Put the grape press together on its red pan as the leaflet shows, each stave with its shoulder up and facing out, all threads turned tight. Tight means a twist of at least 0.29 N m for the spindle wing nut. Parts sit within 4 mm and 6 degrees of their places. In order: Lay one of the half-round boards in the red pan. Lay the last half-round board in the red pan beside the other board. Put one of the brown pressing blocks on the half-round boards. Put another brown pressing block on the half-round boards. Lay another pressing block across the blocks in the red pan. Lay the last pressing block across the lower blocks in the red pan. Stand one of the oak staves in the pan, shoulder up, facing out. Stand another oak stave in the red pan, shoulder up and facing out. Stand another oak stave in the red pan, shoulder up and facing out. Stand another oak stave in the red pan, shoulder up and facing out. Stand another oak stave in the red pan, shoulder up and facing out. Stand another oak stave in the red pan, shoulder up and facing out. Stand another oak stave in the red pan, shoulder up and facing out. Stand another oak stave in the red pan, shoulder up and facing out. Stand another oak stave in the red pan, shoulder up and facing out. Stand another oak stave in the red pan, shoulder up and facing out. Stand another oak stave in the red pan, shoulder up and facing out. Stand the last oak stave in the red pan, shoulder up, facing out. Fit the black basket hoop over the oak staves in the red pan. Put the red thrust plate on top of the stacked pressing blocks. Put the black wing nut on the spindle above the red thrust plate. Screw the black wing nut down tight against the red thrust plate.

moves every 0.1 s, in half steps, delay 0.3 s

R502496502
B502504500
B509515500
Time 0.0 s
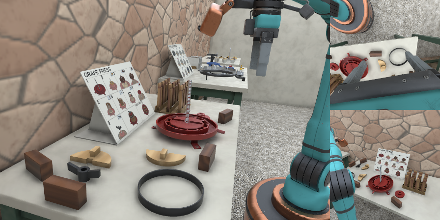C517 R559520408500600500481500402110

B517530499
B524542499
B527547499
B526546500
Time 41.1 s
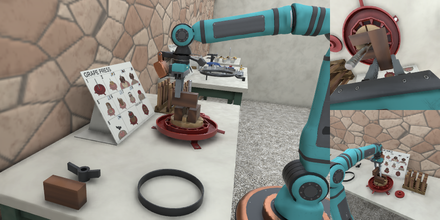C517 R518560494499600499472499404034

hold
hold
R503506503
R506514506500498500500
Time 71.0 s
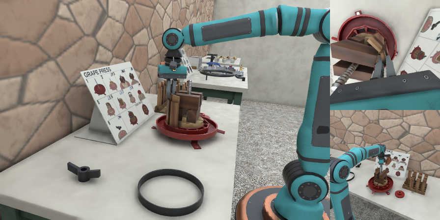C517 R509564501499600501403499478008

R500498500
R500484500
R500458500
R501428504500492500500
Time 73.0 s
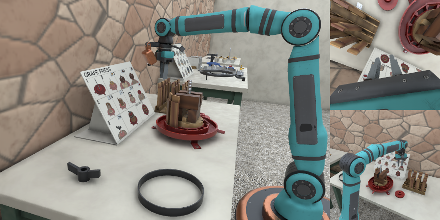C517 R500554552500600499548499412027

R486514591500426500500
R491510564502456499500
R496504536502478499500
hold
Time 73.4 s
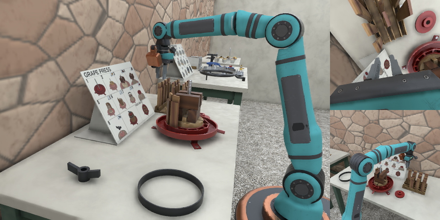C517 R496557571500600499590500457027

hold
hold
hold
R500520500
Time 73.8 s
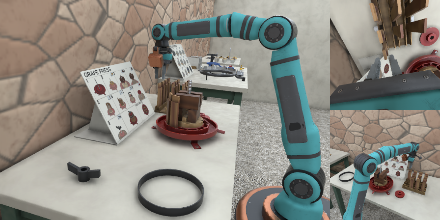C517 R495558577500600500596500471027

R500544500
R502560499
R502558499
R503540497
R501520497500500500473
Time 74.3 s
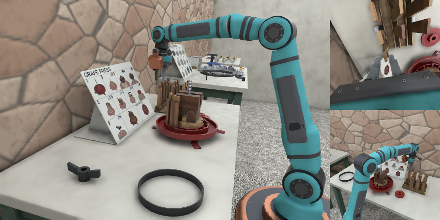C517 R495562578500600500596500470027

hold
hold
hold
hold
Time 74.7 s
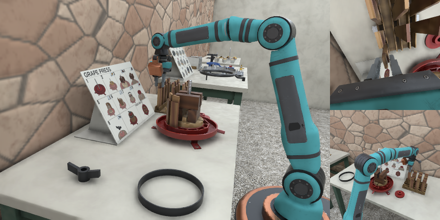C517 R495569578500600500596500470027

hold
hold
hold
R501492497
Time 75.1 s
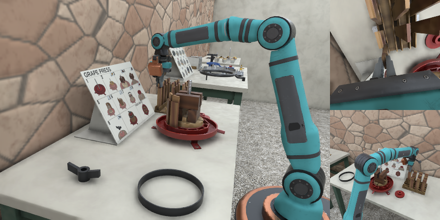C517 R495569578500600500596500470008

R501468497
R503442495501504502500
R502422480501530502500
R505418461500560500500
R504430437500592500500
R505444419500614500500
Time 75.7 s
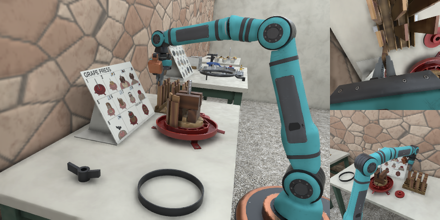C517 R495565578500600500595500469008

R506460405500626500500
R506472401500632500500
R506482399500634500500
R507488398500636500500
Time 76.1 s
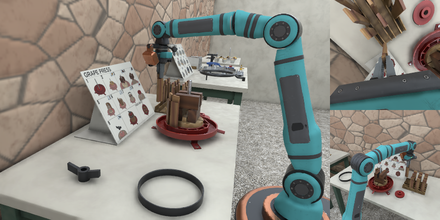C517 R496555568500600500571500429008

R508492397500636500500
R508492398500636500500
R507494398500636500500
R508496396500636500500
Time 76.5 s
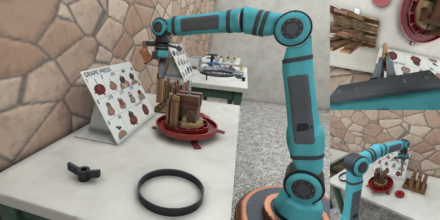C517 R496552553500600500506500400008

R509498397500636500500
R511498397500636500500
R514498398500636500500
R518496400500634500500
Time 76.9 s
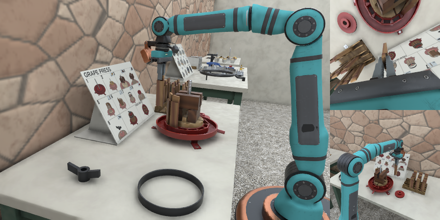C517 R497552537500600500438500422008

R523496405500628500500
R529498413500618500500
R538500429500586500500
R542504447
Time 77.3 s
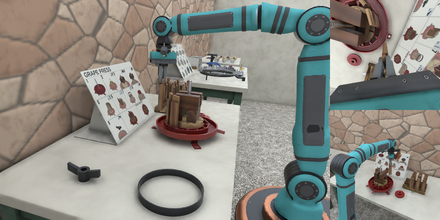C517 R499552522500600500401500483008

R536502468498522500500
R522502483
hold
R504498499500500500500
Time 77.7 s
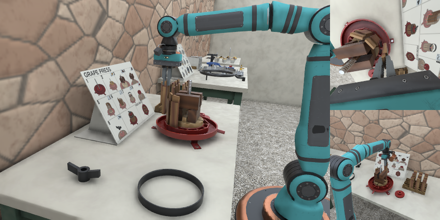C517 R505553511500600500404500528008

hold
hold
hold
hold
hold
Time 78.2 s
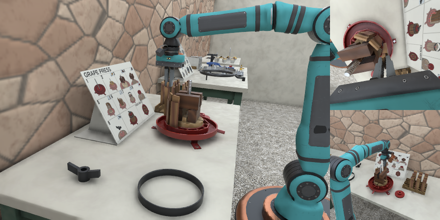C517 R506554510500600500404500530008

hold
R503498501
hold
hold
R502496499
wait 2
R513508494
R522520489502500501500
R524534489
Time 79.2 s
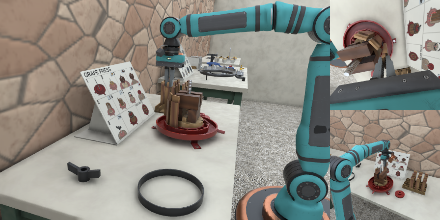C517 R506554510500600500404500530008

R517540493
R508542498
R504536499
R502526499
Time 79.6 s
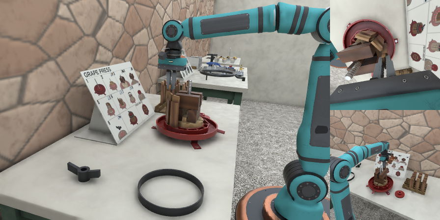C517 R509557509500600501404500529008

R502514499
R502506499
hold
hold
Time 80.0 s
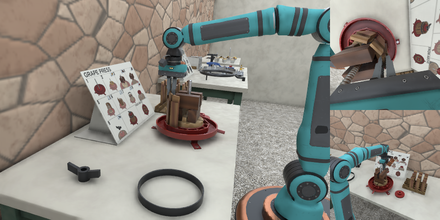C517 R509563509500600501404499530008

hold
R502498499500500500510
R502498499500500500506
hold
hold
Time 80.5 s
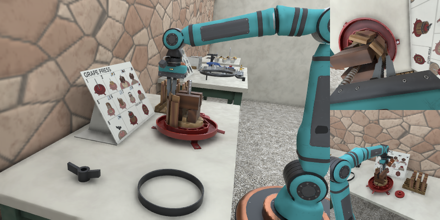C517 R509564509500600501404499530008

R502482499
R502458499
R502436514
R500428540
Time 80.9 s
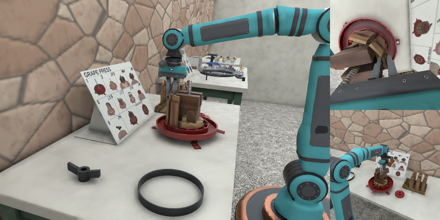C517 R509564509500600501404499530014

R497442578
R493466621
R497488654
R504504670
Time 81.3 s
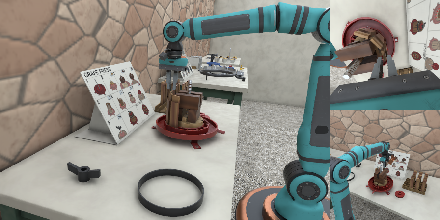C517 R509556512500600501404499530014

R521508676500500500513
R536512673
R552512670
R564514669
